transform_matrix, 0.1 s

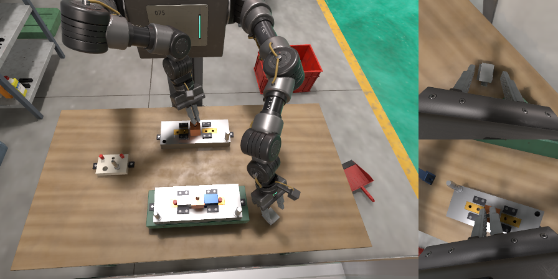R 437 44 128, 43 24 -87, 49 -87 0, 8. L 777 290 70, 44 29 -85, 55 -84 0, 54. Camera 926 37 836, -49 7 -87, 7 100 3
right matrix: 0.759 0.490 0.428 0.437 0.427 -0.872 0.240 0.044 0.491 0.000 -0.871 0.128; gripper: 0.008
left matrix: 0.710 0.548 0.442 0.777 0.464 -0.836 0.292 0.290 0.530 -0.002 -0.848 0.070; gripper: 0.054

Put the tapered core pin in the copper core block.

right matrix: 0.759 0.490 0.429 0.437 0.427 -0.872 0.240 0.044 0.491 0.000 -0.871 0.129; gripper: 0.000
left matrix: 0.708 0.547 0.447 0.776 0.463 -0.837 0.292 0.288 0.534 0.000 -0.846 0.067
